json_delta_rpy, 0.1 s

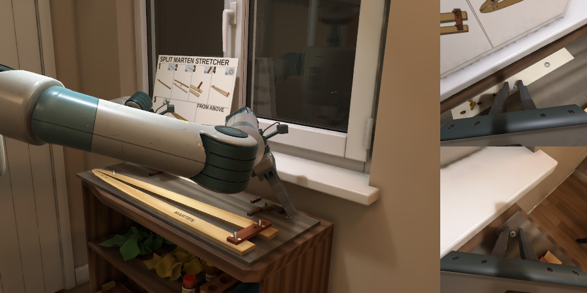R 685 -477 43, 32 -40 -86, -78 -63 0, 26. L 690 -7 43, 46 -18 -87, -37 -93 0, 26. Base. Camera -118 -1000 453, 69 68 -25, 70 -71 1

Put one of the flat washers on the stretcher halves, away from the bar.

{"right": {"position": {"x": -0.3, "y": 0.1, "z": -4.1}}, "left": {"position": {"x": 0.0, "y": -0.4, "z": -4.2}}}
